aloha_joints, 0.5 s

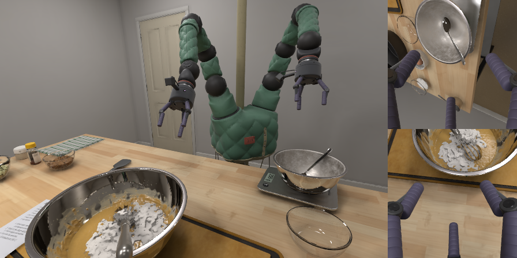R joints 30 -21 47 98 76 -13 66, 495 -501 1135, 62 -39 -68, -23 -92 32, 80. L joints -26 6 29 98 -23 28 113, 523 -36 1171, 40 -30 -87, -85 23 -47, 90. Torso joints 301. Camera 1083 -587 1311, -93 23 -29, 26 96 -5
[-0.456, 0.106, 0.503, 1.703, -0.405, 0.497, 1.964, 0.88, 0.520, -0.358, 0.825, 1.702, 1.321, -0.221, 1.157, 0.78, 0.301]

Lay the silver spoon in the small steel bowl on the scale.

[-0.458, 0.096, 0.504, 1.711, -0.407, 0.495, 1.966, 0.88, 0.519, -0.360, 0.826, 1.702, 1.320, -0.221, 1.158, 0.78, 0.301]
